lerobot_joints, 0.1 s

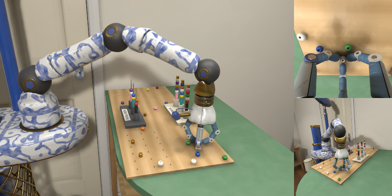R joints 8 58 -39 61 34 71 -104, 597 -267 14, -1 -1 -100, 49 87 -1, 21, tips 0 -18 133, 16 9 133, -17 9 133. Torso joints 488. Base. Camera 275 -876 446, 21 90 -37, 97 -22 1
{"j1.pos": 7.8, "j2.pos": 58.1, "j3.pos": -39.1, "j4.pos": 61.3, "j5.pos": 34.1, "j6.pos": 71.1, "j7.pos": -103.9, "grip.pos": 15, "thumb_x.pos": 0.0, "thumb_y.pos": -18.4, "thumb_z.pos": 132.6, "index_x.pos": 15.6, "index_y.pos": 9.4, "index_z.pos": 133.2, "middle_x.pos": -16.5, "middle_y.pos": 9.2, "middle_z.pos": 132.8, "t1.pos": 488.2, "forward.pos": 0.0, "left.pos": 0.0, "turn_left.pos": 0.0}

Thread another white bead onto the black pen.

{"j1.pos": 7.8, "j2.pos": 58.5, "j3.pos": -38.8, "j4.pos": 61.6, "j5.pos": 34.2, "j6.pos": 70.3, "j7.pos": -104.0, "grip.pos": 9, "thumb_x.pos": 0.0, "thumb_y.pos": -15.7, "thumb_z.pos": 132.7, "index_x.pos": 10.6, "index_y.pos": 6.4, "index_z.pos": 133.2, "middle_x.pos": -11.5, "middle_y.pos": 7.2, "middle_z.pos": 132.9, "t1.pos": 488.3, "forward.pos": 0.0, "left.pos": -0.1, "turn_left.pos": 0.0}
